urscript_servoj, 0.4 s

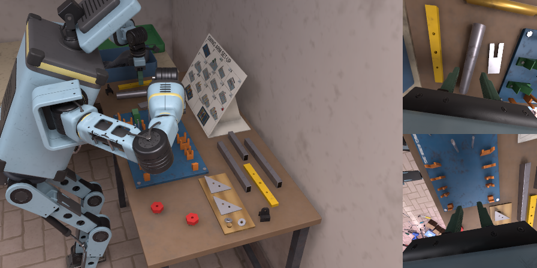R joints 121 58 -79 131 -80 99 -18, 380 -237 171, 0 0 -100, 100 2 0, 33. L joints 103 67 -74 131 87 -95 57, 385 289 92, 0 0 -100, -9 -100 1, 48. Torso joints 395. Base. Camera 92 -1390 1036, 27 76 -60, 95 -32 2
servoj([2.1128, 1.0185, -1.3785, 2.2844, -1.3906, 1.7268, -0.3093]) # right
rq_move(179) # right
servoj([1.7901, 1.1748, -1.2924, 2.2829, 1.5194, -1.6581, 0.9999]) # left
rq_move(143) # left
set_torso([0.395])
set_base([0.000, 0.000, 0.0000])

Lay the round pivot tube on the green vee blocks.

servoj([2.1080, 1.2859, -1.3494, 2.1569, -1.4098, 1.7877, -0.7060]) # right
servoj([1.7911, 1.1743, -1.2919, 2.2826, 1.5195, -1.6593, 1.0002]) # left
